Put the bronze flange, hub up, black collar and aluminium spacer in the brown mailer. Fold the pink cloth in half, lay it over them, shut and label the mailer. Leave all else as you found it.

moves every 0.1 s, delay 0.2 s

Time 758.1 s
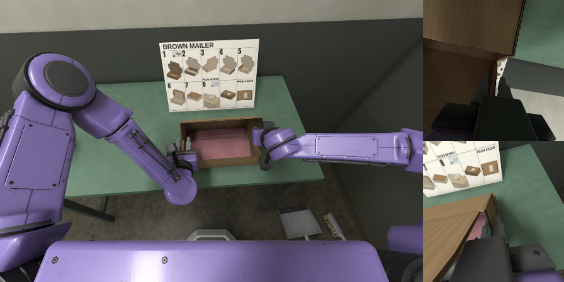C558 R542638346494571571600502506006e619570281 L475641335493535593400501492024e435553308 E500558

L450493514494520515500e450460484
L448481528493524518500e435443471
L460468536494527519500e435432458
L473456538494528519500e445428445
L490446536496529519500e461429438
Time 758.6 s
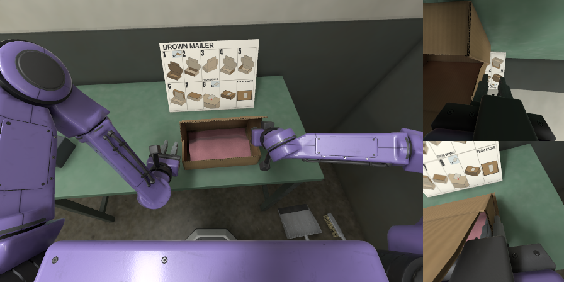C558 R542638346494571571600502506006e619570281 L461640336506539592402485512024e429546305 E500558

L503439531497529518500e475434435
R500502498498500499500 L516436522498528517500
L525434514499528516506
L534435504500527516500
L540437496501527515500
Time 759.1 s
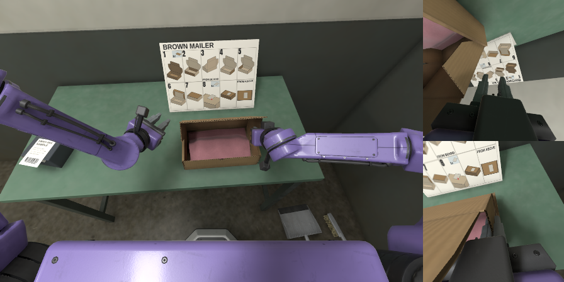C558 R542638346495571571600502506006e619570281 L459620348528547584419465547024e414520284 E500558

L547443487503527514500
L552449479503527513500e506479458
L557459472504527512500e508485467
L561468467505527511500e510489477
L563483464506527510500e513493491
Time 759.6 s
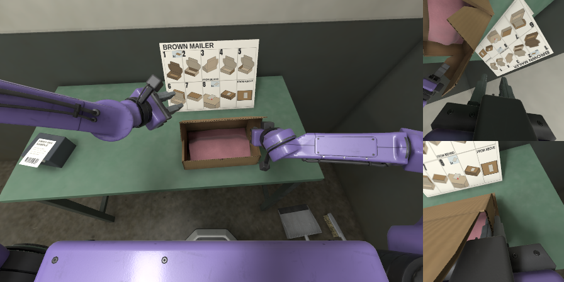C558 R542638346495571571600502506006e619570282 L473599347544552573445452568030e415507264 E500558

R500502499 L564496464507527509500
L559510468506524508500
L552519474506521506500
L543525481504517504500
L535526488504514503500
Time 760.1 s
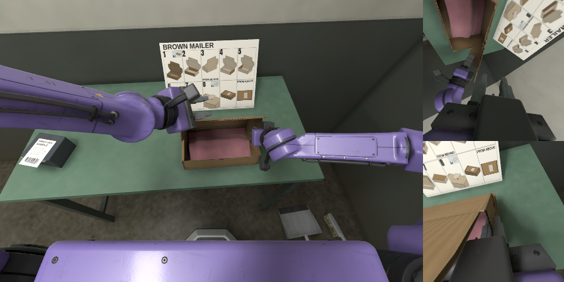C558 R542638346495571571600502506006e619570282 L498593333560554558480440577030e421503259 E500558

L530526499
L529525508
L529525516
L528523518e533516529
L522519516e526514523
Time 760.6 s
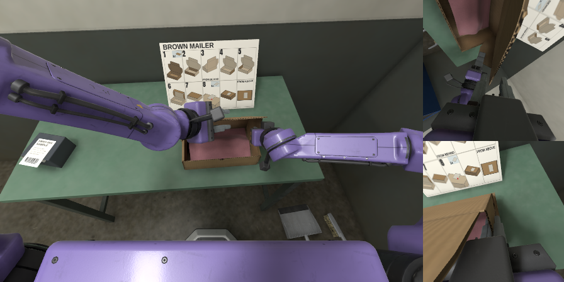C558 R542638346495571571600502506006e619570281 L511602331566555552493436576030e431506271 E500558

L515513511500501499470e518510515
L508507506e510506508
Le505503504
L502502501500500500500
hold
